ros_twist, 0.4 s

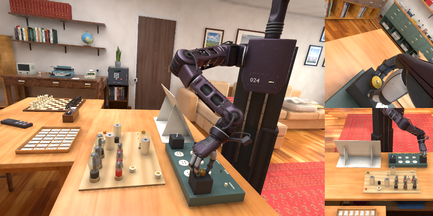R 495 -128 910, 0 0 -100, 79 -62 0, 29, tips 13 19 104, 20 60 105, 6 60 105, -8 34 51, -19 34 46. Base. Camera 1006 -30 1259, -85 -44 -28, -48 87 8

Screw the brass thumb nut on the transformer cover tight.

twist: {linear: {x: 0.001, y: 0.000, z: -0.002}, angular: {x: 0.00, y: 0.01, z: 1.40}}
gripper: {position: 0.029}
thumb: {thumb_x: 0.000, thumb_y: 0.000, thumb_z: 0.000}
index: {index_x: 0.000, index_y: 0.000, index_z: 0.000}
middle: {middle_x: 0.000, middle_y: -0.003, middle_z: 0.000}
ring: {ring_x: 0.000, ring_y: -0.001, ring_z: 0.003}
little: {little_x: 0.002, little_y: -0.005, little_z: 0.008}
cmd_vel: {linear: {x: 0.000, y: 0.000}, angular: {z: 0.000}}
